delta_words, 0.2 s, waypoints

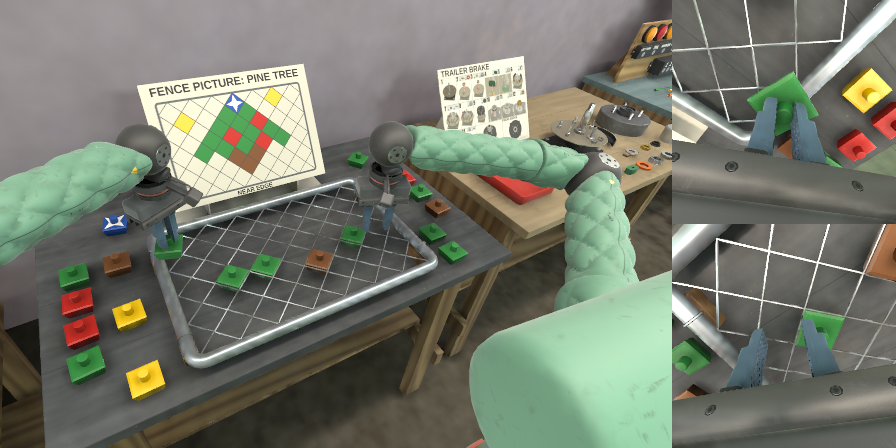R 134 606 711, -1 100 0, -99 -1 -17, 36. L -304 590 612, 0 100 0, -52 0 -85, 16. Base. Camera 710, 5 65 76, 100 -7 0

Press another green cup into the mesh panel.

R right 46 up 1 away 23 cw 7 L right 45 away 22 cw 8 close 16 B500500500
